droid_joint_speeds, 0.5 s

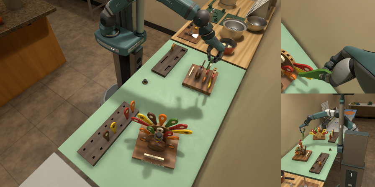R joints -95 38 68 34 -7, -12 705 302, 8 4 -100, -19 98 3, 2, tips 16 36 124, 22 54 125, 4 54 125. Torso joints 728. Base. Camera 788 818 920, -48 -36 -80, -61 80 1

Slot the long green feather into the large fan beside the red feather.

[0.00, 0.00, 0.00, 0.00, 0.00, 1.00, 0.000, 0.000, 0.000, 0.000, 0.000, 0.000, 0.000, 0.000, 0.000, 0.000, -0.117, 0.001, -0.008]
